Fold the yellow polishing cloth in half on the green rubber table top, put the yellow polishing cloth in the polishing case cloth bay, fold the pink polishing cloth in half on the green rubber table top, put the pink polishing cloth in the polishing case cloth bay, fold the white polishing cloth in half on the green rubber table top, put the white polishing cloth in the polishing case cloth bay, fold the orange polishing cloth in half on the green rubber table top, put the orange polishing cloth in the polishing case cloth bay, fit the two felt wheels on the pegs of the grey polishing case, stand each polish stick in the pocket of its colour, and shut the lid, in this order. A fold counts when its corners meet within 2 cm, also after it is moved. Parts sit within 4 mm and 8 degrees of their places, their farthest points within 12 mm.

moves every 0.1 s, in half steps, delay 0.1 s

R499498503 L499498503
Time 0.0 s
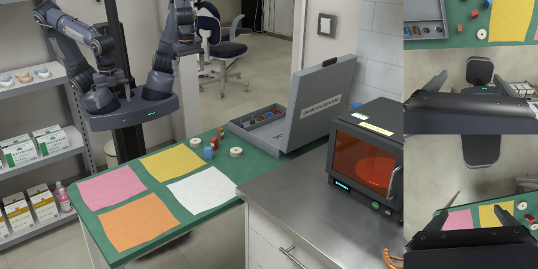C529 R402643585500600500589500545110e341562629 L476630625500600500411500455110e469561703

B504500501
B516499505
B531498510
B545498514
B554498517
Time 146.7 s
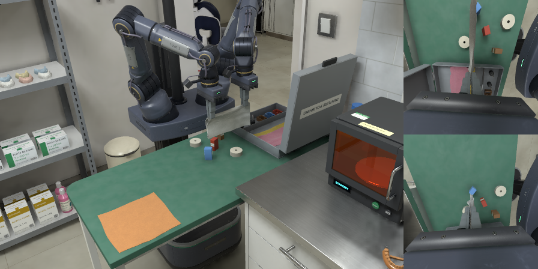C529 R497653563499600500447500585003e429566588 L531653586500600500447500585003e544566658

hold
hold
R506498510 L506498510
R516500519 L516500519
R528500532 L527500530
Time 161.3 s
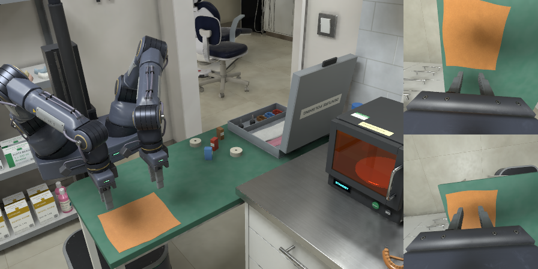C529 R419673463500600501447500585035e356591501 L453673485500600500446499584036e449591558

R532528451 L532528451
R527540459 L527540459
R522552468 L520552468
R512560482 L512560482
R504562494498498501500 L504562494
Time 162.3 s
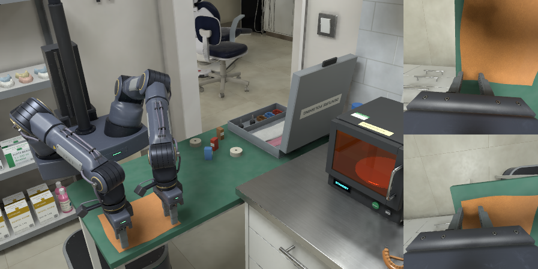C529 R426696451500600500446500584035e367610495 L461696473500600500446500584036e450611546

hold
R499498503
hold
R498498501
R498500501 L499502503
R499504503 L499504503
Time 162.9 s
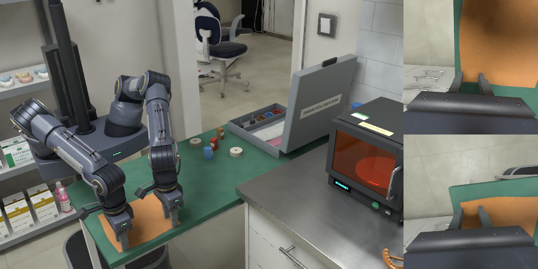C529 R426698451500600500446500584035e367611494 L461698473500600500446500584036e450611546

R499506503 L499506503
R499506503 L500504500
R499506503 L500506500
R498506501500500500495 L499506503500500500494
hold
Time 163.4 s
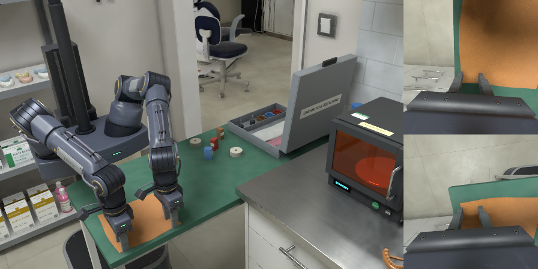C529 R426699451500600500446500584035e367611494 L461699473500600500446500584036e450612546

hold
hold
R499506503 L499506503
hold
R499506503500500500495 L499506503500500500496
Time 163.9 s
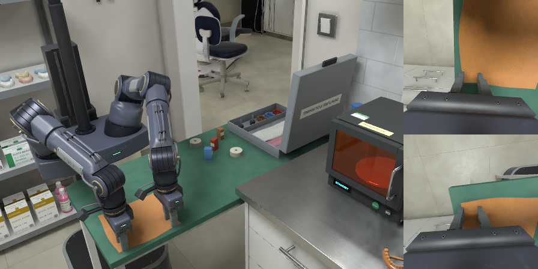C529 R426699451500600500446500584031e367611494 L461699473500600500446500584030e450612546

hold
R499504503502500499495 L499506503500500500494
hold
R497506503500500500495 L499504503500500500495
hold
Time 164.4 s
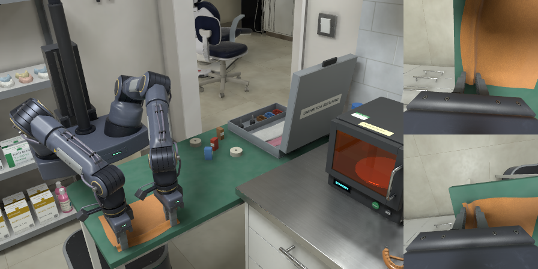C529 R427699451501600500446500584018e367611494 L461699473500600500446500584018e450612546

R497506503501500502495 L499504503500502500495
hold
R497504503500500500496 L499506503500500500496
hold
R497506503501500502497 L499506503500500500497
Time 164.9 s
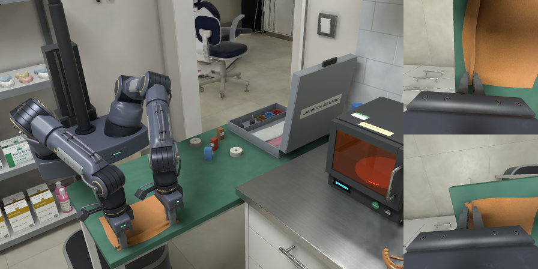C529 R427699451501600500446501584010e367611494 L461699473500600500446500584010e450612546

L499504503
hold
hold
L499506503
hold
hold
hold
hold
hold
L499504503
hold
R497508503 L499506503
hold
R497506503
hold
hold
hold
L499504503
hold
hold
L499506503
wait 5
R497508503
L499504503
R497506503
L499506503
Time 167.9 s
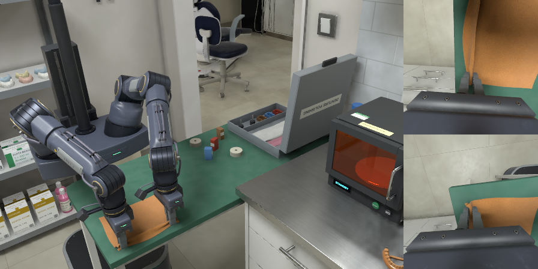C529 R426699451500600500447500584008e367612494 L461699473500600500446500584008e450612546

hold
hold
hold
hold
L499504503
hold
L499506503
hold
hold
hold
R497508503
hold
R497506503 L499504503
hold
L499506503
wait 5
R497508503
L499504503
R497506503
L499506503
hold
hold
R498502505499498498500 L498500505
R496496506 L498496505497500499500
R495488509497500497500 L495488509497500497500
R494480511494500496500 L494478511494500496500
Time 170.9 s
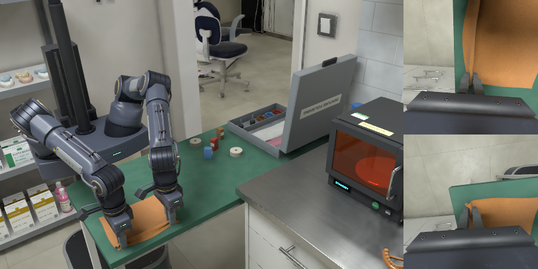C529 R426698451501600499446501584008e366609494 L461698473500600499446501584008e450610547

R493474514492500497500 L492474512491500495500
R491474516491500495500 L491474516491500495500
R490476517491500495500 L490476517491500495500
R488478518491500495500 L490476517491500495500
R487480520494500496500 L488480520493500494500
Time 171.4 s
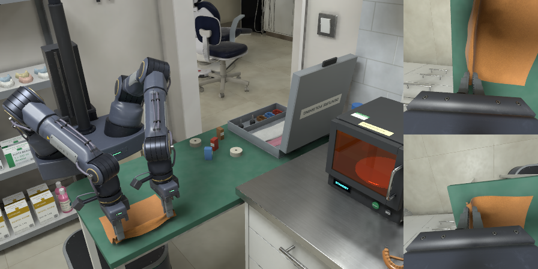C529 R424692455505600492446510584008e360598497 L459692477505600491446510584008e450598553

R487480520493500494500 L487480522493500494500
R485482521491500495500 L485482523491500495500
R485484523491500495500 L485484523491500495500
R486486525491500495500 L486488525492500497500
R484488526491500495500 L484490526492500497500
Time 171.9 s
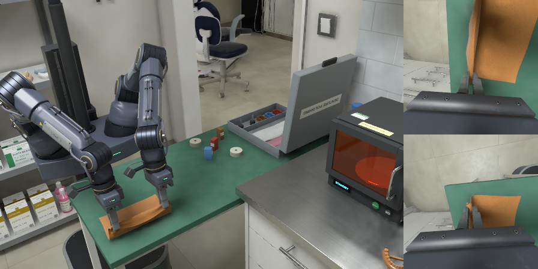C529 R421688460510598485447519583008e355589502 L455688482510598484447519583008e448588559

R484492526492500497500 L484492526491500495500
R484494526494500496500 L484492526493500494500
R484496526493500494500 L484494526493500494500
R484498524491500495500 L484498526491500495500
R484500526491500495500 L486502525491500495500
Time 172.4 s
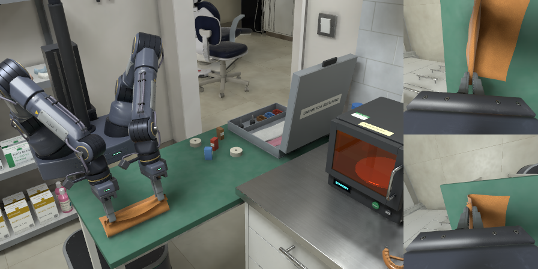C529 R417686466515596478448527581008e351581507 L451686489515596477448527581008e444581565

R485502523491500495500 L485504523491500495500
R485506523491500495500 L485506523491500495500
R487508520492500497500 L487508522493500494500
R488512520492500497500 L488510520493500494500
R488512518491500495500 L490512517491500495500
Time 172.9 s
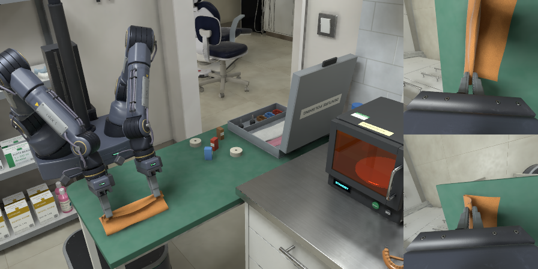C529 R413688472519594470449535579008e352577513 L448688494519594470450535579008e437576566

R490514517491500495500 L490514517491500495500
R490516517491500495500 L490516517491500495500
R493518514494500496500 L493518514494500496500
R494516511494500496500 L494518511494500496500
R495514509494500496500 L497514508
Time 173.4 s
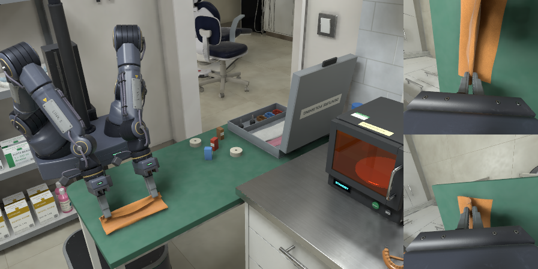C529 R411692475523591465451542576008e358575519 L446692498523591464451542576008e429575565

R496510506 L498508505497500497500
R499504503
hold
hold
L499498503
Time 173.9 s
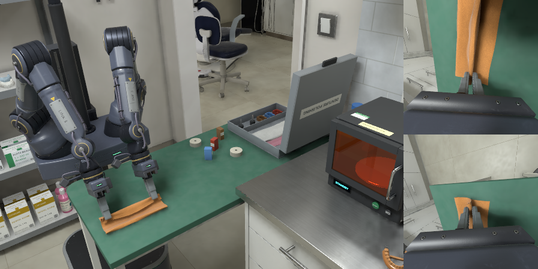C529 R410694476525589462452545575008e364575524 L445694499525589462452545575008e422576563

hold
hold
hold
R500500504
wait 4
R500496500500500500508 L500498500500500500508
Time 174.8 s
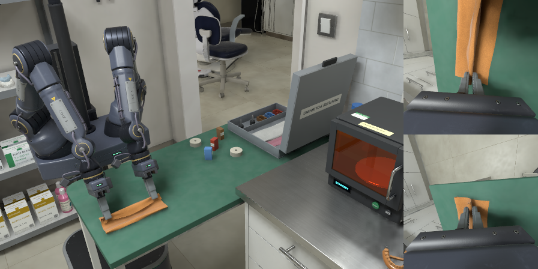C529 R410695477524589462452545575008e364575524 L445694499525589462452545575008e422576563

R501494497500500500516 L501498497500500500516
R502494495 L502496495
R503496497498500501524 L503496497500502500515
R504496499
R504498499499500498500 L502498499
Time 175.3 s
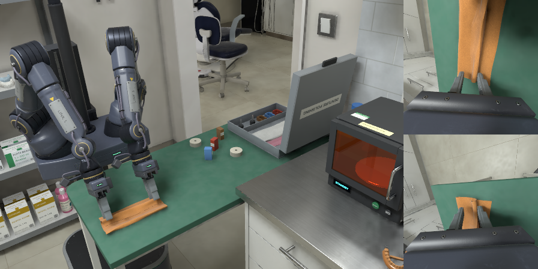C529 R411694476524589462451545575032e363575523 L446694498524589462452545576032e424576563

hold
hold
hold
R499494503 L500496500
R499492503501500502500 L500492500
R499490503507500506500 L499488503506498504500
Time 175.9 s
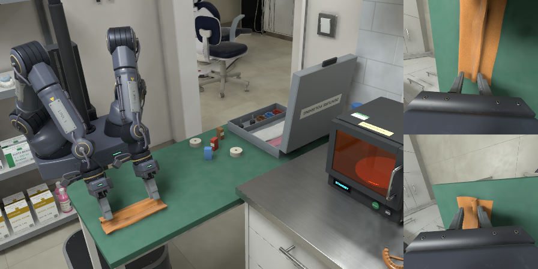C529 R411693475525589462452545575032e362575522 L446693497524589462452545576032e425576563

R498488501514500509500 L499486503514498509500
R499486496520500513500 L504486499520500513500
R502488495523500515475 L504488494523500515475
R504494494525500514500 L505494491524500516500
R505500491526500516500 L504500490524500516500
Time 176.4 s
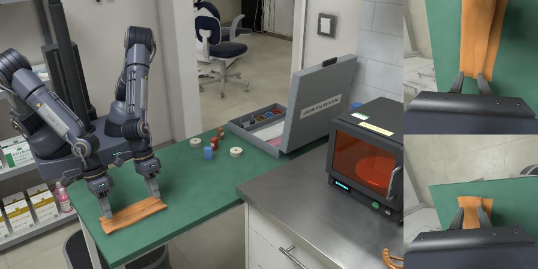C529 R412690474515596477448528581032e350580508 L447690496515596477448528581031e443580565

R506502489524500516500 L506504487524500516500
R506504489523500515500 L506502487524500516500
R505506491520500513500 L506504489521500515500
R504510494518500512500 L505508491518500512500
R503514497512500508500 L504514494511500506500
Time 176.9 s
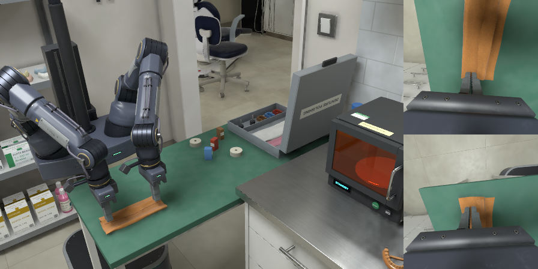C529 R413692471501600498446502584004e354590500 L448691492501600498446502584003e451591559

R501518497 L502518495
R499518498 L501518497
R498516501 L500516500
R498512501 L501514502
R499508503 L499510503
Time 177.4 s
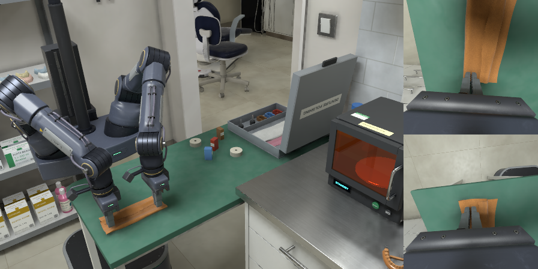C529 R414696470499600502446498584004e356594498 L449696491499600501446498584003e451594557

hold
hold
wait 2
R500500500 L501500502
R500502500 L501502502
R499504503 L498504501
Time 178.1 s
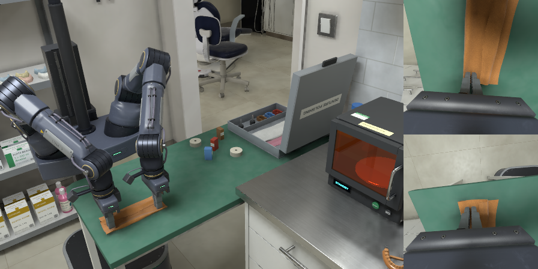C529 R414697470499600502446498584004e356594498 L449697491499600501446498584003e451595556

R499502503 L498502501
R499502503 L499502503
R499502503500502500506 L501502502500500500507
R499502503 L499502503
R497502503500500500511 L498502505500500500513
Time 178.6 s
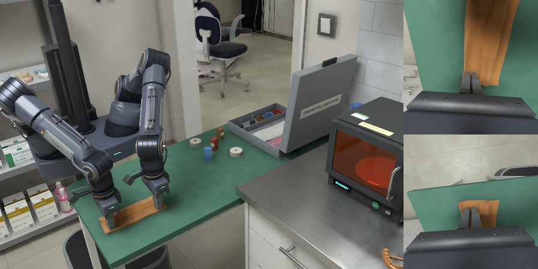C529 R414698470499600502447498585004e356595498 L449698491499600501446499584003e451595556

R496502506 L497500508
R496502506500500500506 L497500508500500500519
R495502509500500500500 L497500508
R495502509500500500506 L495500509500500500507
R493502509 L495500509
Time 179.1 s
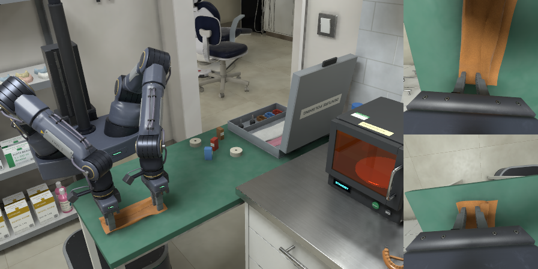C529 R413698472499600502446498584025e356594498 L448698493499600501446498584028e451594557

R494500507500500500506 L495500509500500500506
R495500509 L495502509
R495502509500500500507 L495502509500500500506
R495502509 L495502509
R494502507500500500505 L495502509500500500507
